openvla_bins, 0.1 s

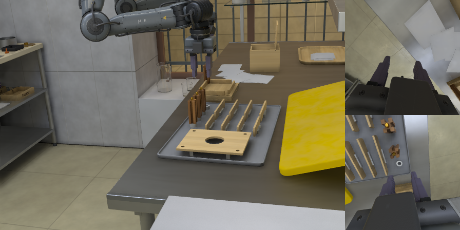R 100 -142 1506, 6 93 35, -95 -5 31, 39. L 161 -358 2067, 7 94 35, 40 29 -87, 56. Base. Camera 523, -7 -94 -34

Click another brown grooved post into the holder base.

127 134 118 128 129 128 106 128 128 128 128 128 128 152 128 128 128
